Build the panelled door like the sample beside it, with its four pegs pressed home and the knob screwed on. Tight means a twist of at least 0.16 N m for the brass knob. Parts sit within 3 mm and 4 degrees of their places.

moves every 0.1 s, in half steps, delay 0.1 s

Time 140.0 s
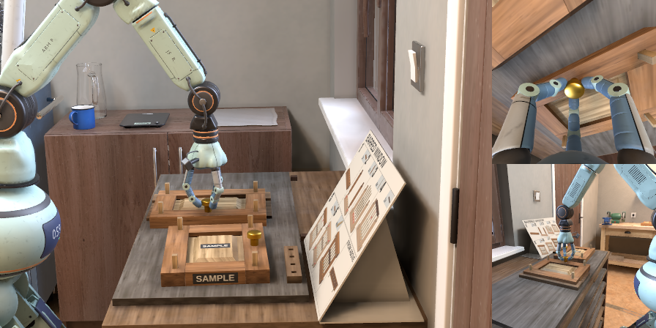C516 R472656717501600500465500594026t500479646i519511646m482510646e416527718

R498500501501612502500
R498500501500614500500m518490490
R499500503500614500500
R499500503501610502500
R499500503501610502500
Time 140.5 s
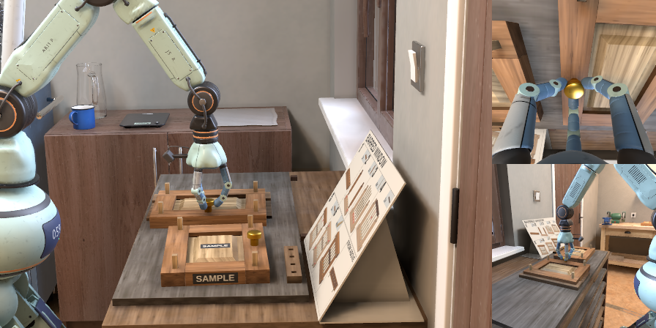C516 R472656717500600500555500584026t500479646i519511646m482509646e416527718

R499500503500610500500
R499500503500612500500
R499500503500612500500
R501500502500610500500
R502500503500612500500
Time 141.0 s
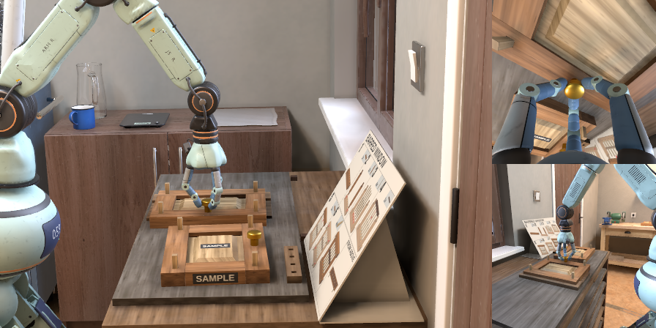C516 R472656717500600500599500485026t500480646i519511646m482510646e416527718

R502500503500610500500
R502500503500614500500
R501500502500612500500
R501500502500612500500
R503500501500612500500
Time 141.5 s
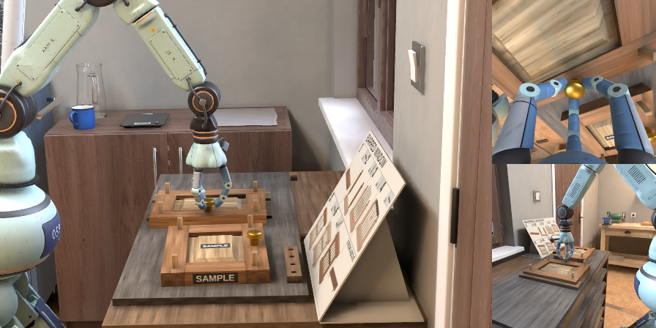C516 R471656718500600500536500407026t500480646i519511646m482510646e416527718

R503500501499610498500
R501500502499612498500i483488490
R501500502500610500500
R500500500500612500500
R500500500500614500500
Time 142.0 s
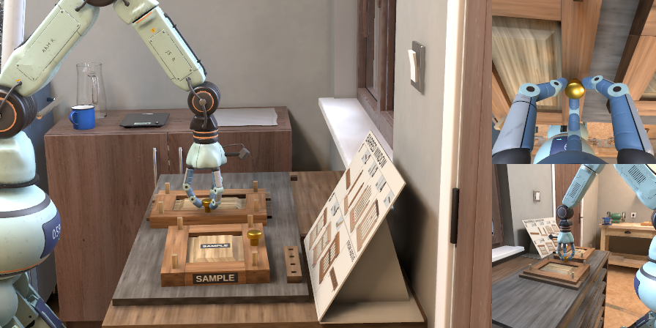C516 R472656718500600500447500415026t500480646i519511646m483510646e416527718

R500500500500612500500
R500500500500604500500
R500500500500568500500
hold
hold
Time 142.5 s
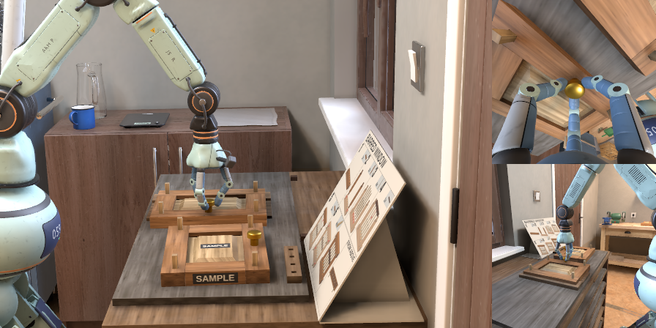C516 R472656718501600500402501481026t500480646i519511646m483510646e416527718

Rt500513494i484491492m514490492
Rt500508497i490494496m509493496
Rt500503499i496498499m503498499
Rt500499500i501500500m499501500
Rt500497500i503501500m498502500
Rt500496500i504502500m496503500
